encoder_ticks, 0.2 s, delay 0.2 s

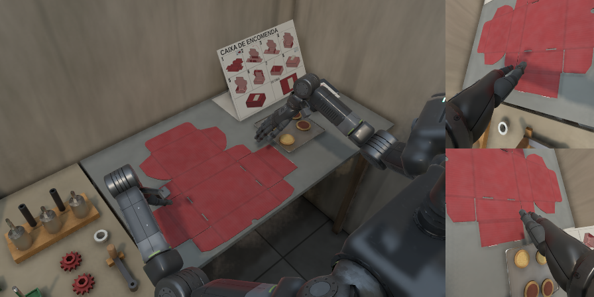R joints 51 26 -22 69 48 -95 -37, 558 -281 927, -19 -22 -96, 62 72 -30, 29, tips 56 104 75, 26 143 97, 5 153 102, -17 145 98, -40 123 85. L joints 52 26 -22 65 49 -95 -41, 566 290 928, -19 23 -95, -60 74 30, 36, tips 68 -94 80, 26 -140 102, 4 -151 105, -17 -140 103, -37 -117 92. Torso joints 351. Base. Camera -52 499 1838, 55 -44 -71, -62 -78 0
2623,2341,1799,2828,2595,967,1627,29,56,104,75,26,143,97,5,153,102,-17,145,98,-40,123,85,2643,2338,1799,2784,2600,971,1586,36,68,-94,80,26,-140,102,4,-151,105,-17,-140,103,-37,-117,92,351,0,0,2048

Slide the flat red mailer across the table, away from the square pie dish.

2615,2334,1798,2802,2592,996,1611,30,56,104,75,27,143,97,5,153,102,-17,145,97,-40,124,84,2638,2331,1795,2757,2594,998,1571,28,55,-104,74,27,-142,97,4,-153,102,-18,-145,98,-40,-122,86,351,0,0,2048
